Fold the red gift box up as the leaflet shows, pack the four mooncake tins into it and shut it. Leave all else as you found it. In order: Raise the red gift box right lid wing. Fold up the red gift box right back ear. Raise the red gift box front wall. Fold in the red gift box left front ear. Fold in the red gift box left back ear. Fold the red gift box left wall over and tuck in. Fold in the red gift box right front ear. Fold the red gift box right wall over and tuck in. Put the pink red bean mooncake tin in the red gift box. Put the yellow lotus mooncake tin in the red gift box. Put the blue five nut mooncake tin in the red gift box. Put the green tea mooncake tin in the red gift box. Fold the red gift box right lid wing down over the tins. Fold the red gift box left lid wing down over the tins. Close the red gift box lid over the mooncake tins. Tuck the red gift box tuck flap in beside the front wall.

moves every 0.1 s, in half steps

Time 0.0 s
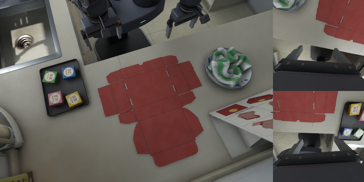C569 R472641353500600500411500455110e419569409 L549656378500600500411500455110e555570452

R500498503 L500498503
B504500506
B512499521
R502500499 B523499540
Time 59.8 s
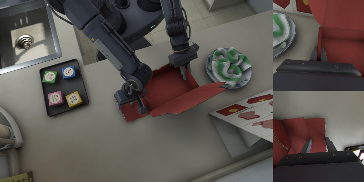C569 R490681302473595486415470457049e455583351 L560680332532570437411500455009e516583418

R501504502482500538506e553514485
R501504502482500538500
R501500502484500531500
R500488503496500508506
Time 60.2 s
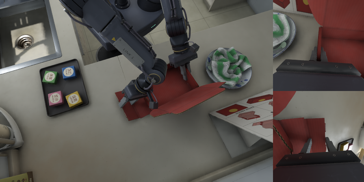C569 R491679302451584475425446463047e465585350 L560680332532570437411500455009e516583418

R494474499510500484506
R471472487517500468506
R447482473518500465506
R435502468518500465507
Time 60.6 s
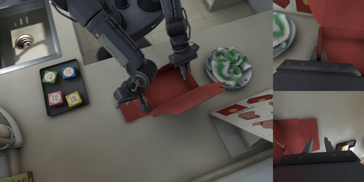C569 R485675299467593484417463458039e454582354 L560680332532570437411500455009e516583418

R442514470516500466500
R459526482516500466500
R481534492516500466500
R497532500514500470500
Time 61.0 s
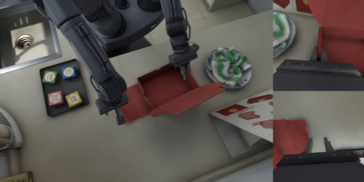C569 R476680295491599495411489456038e443583354 L560680332532571437411500455009e516583418

R505524503512500477500
R511512507507500486500
R515504509504500492500
R515492509505500488500
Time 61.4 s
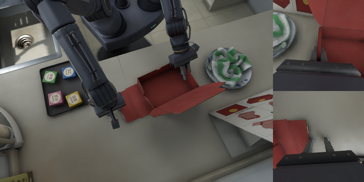C569 R478684295502600501411503455037e441585352 L560680332532571437411500455009e516583418

R512482508510500481500
R513474510514500473500
R517466512516500469500
R521462513518500465500
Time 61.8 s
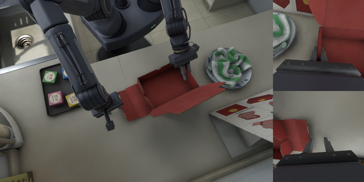C569 R480679297519598510413522457037e436586353 L560680332532571437411500455009e516583418

R525464515517500468500
R517478512511500478500
hold
R504498505
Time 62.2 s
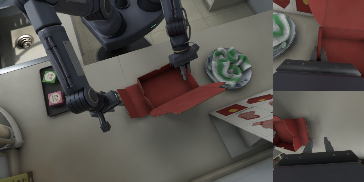C569 R483674298535592517417539459037e433587353 L560680332532571437411500455009e517583418

hold
hold
hold
R511492507507500489521
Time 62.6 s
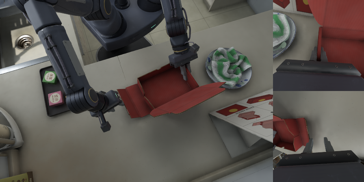C569 R483674298535592517418539459037e433586353 L560680332532571437411500455009e517583418

R523484515514500476500
R535480520517500468500e474522488
R547482526516500466500
R559492531518500465500
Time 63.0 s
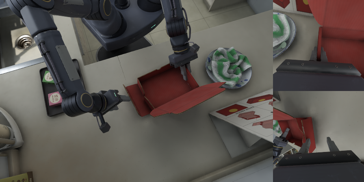C569 R490671301553581526428559464058e429590351 L560680332532571437411500455009e517583418

R566500536517500468500
R570504538511500478500
R571500540
R567496538
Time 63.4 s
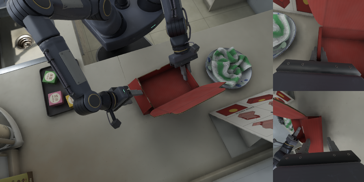C569 R504671309565569532438572469058e429593348 L560680332532571437411500455009e517583418

R557494531
R543494524
R534494519
R519496510
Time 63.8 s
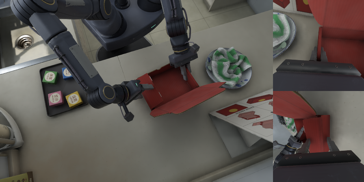C569 R513670313565569532438572469058e432591348 L560680332532571437411500455009e517583418

hold
hold
hold
R501500502
R499504498492504506473
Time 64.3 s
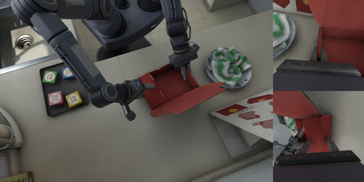C569 R514669314565569532438572469058e432591348 L560680332532571437411500455009e517583418

R494512492476514515500
R495514488460522520500
R503512487451526519500
R507512486446526519500
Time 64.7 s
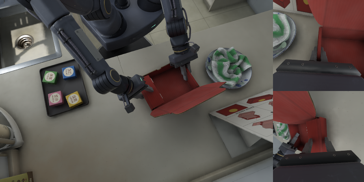C569 R514672311558581506426556463035e435583357 L560680332532571437411500454009e516583418

R510512487446524516500
R508512488453518512500
R506510492467510507500
R505510493477506506500
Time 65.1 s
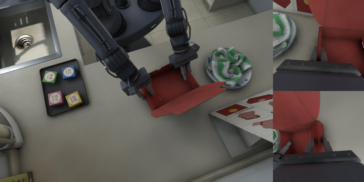C569 R515674309550582472417536458032e440576365 L560680332532571437411500454009e516583418

R503510495482506507500
R503508495484506506500
R502506496484504506500
R502510496484504506500
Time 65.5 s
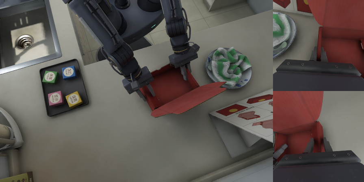C569 R516675308546580461414528457032e447573368 L560680332532571437411500454009e516583418

R502510496485504507500
R502512499485504507500
R502512499482504510500
R500512497480502511500
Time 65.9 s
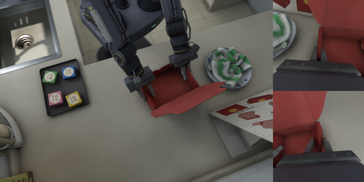C569 R516677308542576451412520456032e463570374 L560680332532571437411500454009e516583418

R502510493482502512500e608502543
R502510493482502512500e604510541
R501506494485502510500
R497504497491502505500
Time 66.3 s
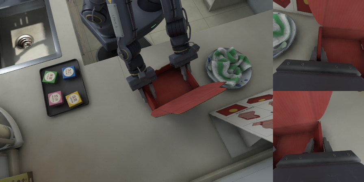C569 R517678307537572441411508455032e481570382 L560680332532571437411500454009e516583418

hold
hold
R499502498498502501468 L497510500496502498511
R495502497495502504500
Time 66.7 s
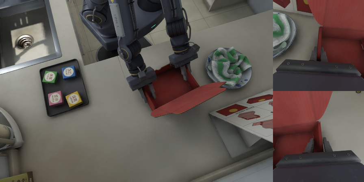C569 R517678307536571440411507455032e483571383 L560680332532571437411500454009e517583418

R492500494491500505500
R489500493491500508500 L498510501
R489500493490500510500
R492498496493502511500
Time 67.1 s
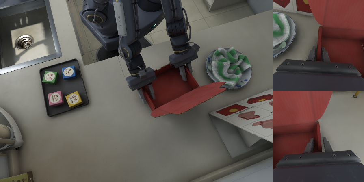C569 R516679306533569436411501454032e489572386 L560681332532571437411500455020e517583418

R492500496496502508500
R492504496
R491510495
R492518496
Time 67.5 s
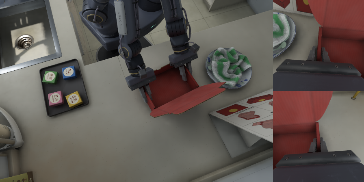C569 R515678306532569435411499455009e489572386 L560680332532571437411500455020e517583418

R499520498
R499522498
hold
hold
R499522498497502505510
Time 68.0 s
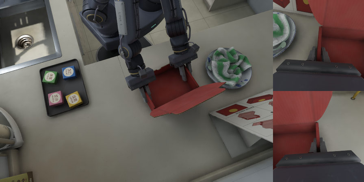C569 R515678306532569435411498455009e490573386 L560680332532571437411500455020e516583418

R499524498498502507504
R499528498498502507500
R499532498496502508500
R502516496
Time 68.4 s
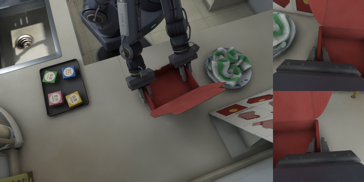C569 R514681306529570435411495455019e493574387 L560681332532571437411500455020e516583418

R502518496494502505500
hold
R503516495
hold
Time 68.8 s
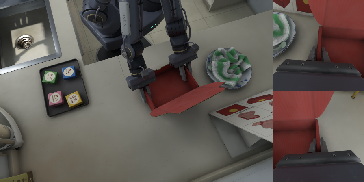C569 R514681306527571435411493455013e494574388 L560680332532571437411500455020e516583418

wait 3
R503508497493502498540 L500506500497502497540
R502502499493502498540 L498500501497502497540
R501496502493502498540 L498496501496502498540
R501486502493502498540 L498488501496500498540
